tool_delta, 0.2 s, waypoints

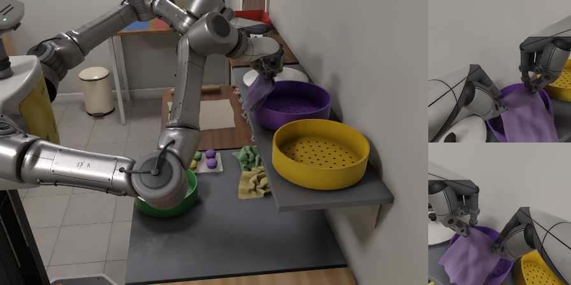R 135 430 1004, 27 91 33, 92 -34 18, 0, tips 17 43 134, 18 59 135, 7 49 68, -11 46 60. L 128 430 1083, 32 90 -28, -94 34 2, 0, tips 17 -42 134, 18 -58 135, 7 -48 68, -11 -47 60. Base. Camera 919, -1 54 84, 100 3 0

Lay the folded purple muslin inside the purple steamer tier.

R497510506500500500500t501513495i502488496m500500500r500499501 L496490506500500500500t501487495i501512495m500500500r500500500 B500500500
